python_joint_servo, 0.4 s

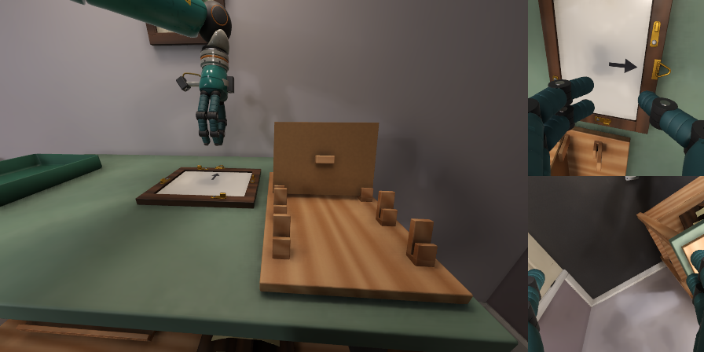R joints 5 116 59 134 -46 97 165, 264 -262 1077, 1 0 -100, 16 99 0, 126, tips 0 -75 146, 12 74 147, -12 74 147. L joints 106 75 -84 86 -70 90 54, 512 315 902, -21 -6 -97, 91 36 -22, 39, tips 0 29 145, 12 -28 147, -12 -27 146. Torso joints 415. Base. Head 25 23. Camera 184 39 981, 84 39 -39, 42 -91 0
right.servo_j([0.084, 2.031, 1.021, 2.337, -0.799, 1.688, 2.874])
right.gripper.move(0.126)
right.move_thumb(0.000, -0.075, 0.146)
right.move_index(0.012, 0.074, 0.147)
right.move_middle(-0.012, 0.074, 0.147)
left.servo_j([1.846, 1.314, -1.470, 1.492, -1.223, 1.577, 0.935])
left.gripper.move(0.039)
left.move_thumb(0.000, 0.029, 0.145)
left.move_index(0.012, -0.028, 0.147)
left.move_middle(-0.012, -0.027, 0.146)
torso.move(0.415)
base.move(0.000, 0.000, 0.000)
head.move(0.434, 0.399)

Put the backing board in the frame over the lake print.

right.servo_j([0.082, 2.030, 1.020, 2.337, -0.801, 1.687, 2.872])
left.servo_j([2.016, 1.280, -1.432, 1.536, -1.224, 1.733, 1.081])
left.gripper.move(0.031)
left.move_thumb(0.000, 0.024, 0.145)
left.move_index(0.012, -0.023, 0.146)
left.move_middle(-0.012, -0.024, 0.146)
